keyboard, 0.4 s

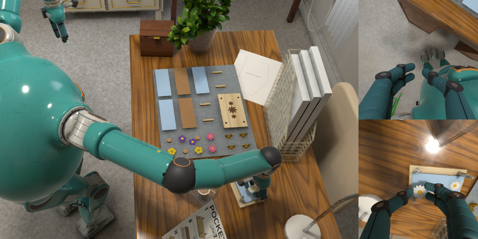R 316 1187 488, 1 100 -1, -43 1 90, 22, tips 0 -18 145, 12 20 146, -12 21 146. L -372 951 960, -1 100 0, 51 0 -86, 14, tips 0 16 146, 12 -14 147, -12 -14 147. Base. Camera 1271, 4 84 54, 100 -5 0

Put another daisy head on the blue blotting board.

R> d1 f17 s1 e8 x15
